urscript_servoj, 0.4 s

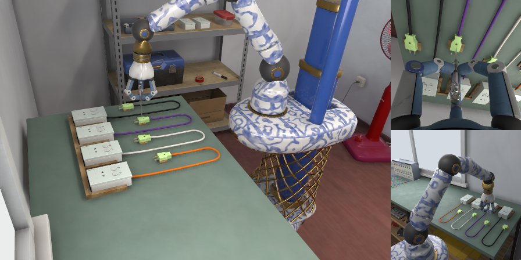R joints 23 28 14 94 -8 55 -82, 547 -115 103, 6 -2 -100, 26 97 0, 8, tips 0 -11 131, 8 7 131, -11 7 131. Torso joints 430. Base. Camera 831 964 686, -36 -76 -54, -92 40 5
servoj([0.4082, 0.4950, 0.2365, 1.6327, -0.1389, 0.9662, -1.4346])
rq_move(241)
set_thumb([0.000, -0.011, 0.131])
set_index([0.008, 0.007, 0.131])
set_middle([-0.011, 0.007, 0.131])
set_torso([0.430])
set_base([0.000, 0.000, 0.0000])

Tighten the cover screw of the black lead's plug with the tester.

servoj([0.5928, 0.5474, 0.4574, 1.5956, -0.2114, 1.0254, -2.3101])
rq_move(255)
set_thumb([-0.001, -0.001, 0.125])
set_index([-0.009, 0.002, 0.119])
set_middle([0.012, -0.005, 0.108])
set_base([0.000, 0.000, 0.0001])
